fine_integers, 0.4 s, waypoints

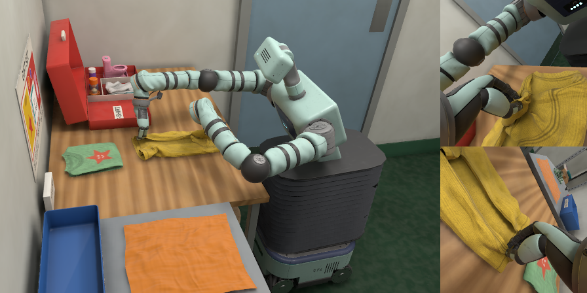R 766 -50 815, 19 -23 -96, 0 97 -23, 0, tips 13 36 103, 18 47 105, 3 46 103. L 516 -21 827, -6 -16 -99, 34 93 -17, 0, tips 14 -35 103, 18 -48 105, 4 -48 104. Base. Camera 917 1317 1671, -27 -79 -55, -96 28 7
76604,-5011,81519,-301,29316,-3440,0,1268,3614,10252,1797,4672,10491,343,4644,10350,51573,-2131,82657,-5368,-30542,2545,37,1418,-3477,10281,1814,-4763,10487,394,-4785,10416,0,0,0

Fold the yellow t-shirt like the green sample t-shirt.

76594,-4903,81137,-290,29279,-3530,0,1359,4388,9953,1724,3899,10185,352,4517,10289,51532,-2061,81727,-5457,-30543,2701,0,1448,-4235,9997,1753,-4106,10251,315,-4633,10326,2,-11,0
